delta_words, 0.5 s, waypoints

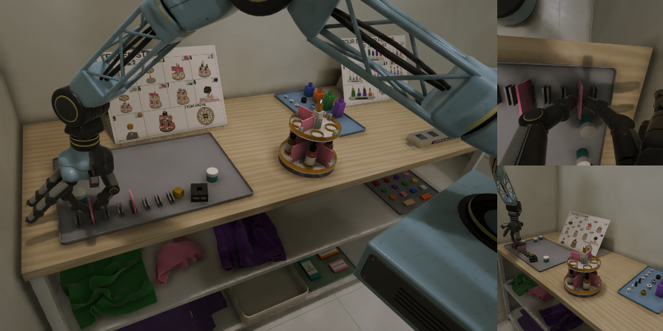R -332 629 624, -8 99 -6, -89 -10 -45, 8, tips 0 -17 176, 30 124 157, 0 15 178, -30 122 159. Camera 684, 6 60 80, 99 -10 0

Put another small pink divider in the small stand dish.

R left 1 down 1 tipaway 0 close 8t500505500i500500500m500495500r500502498
